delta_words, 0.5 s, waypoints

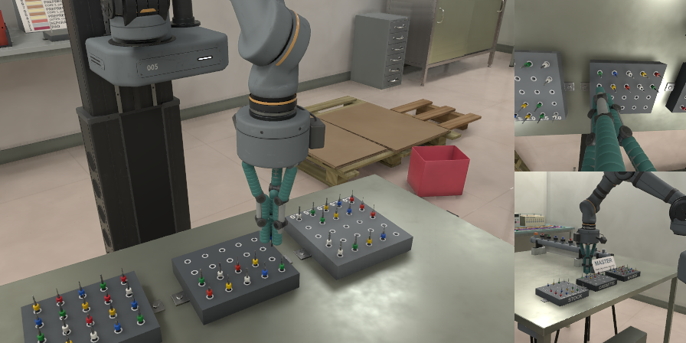R 18 407 577, 0 100 1, -29 0 -96, 6. Camera 484, -1 46 89, 100 1 0

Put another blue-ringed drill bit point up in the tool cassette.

R down 28 tipaway 0 close 6
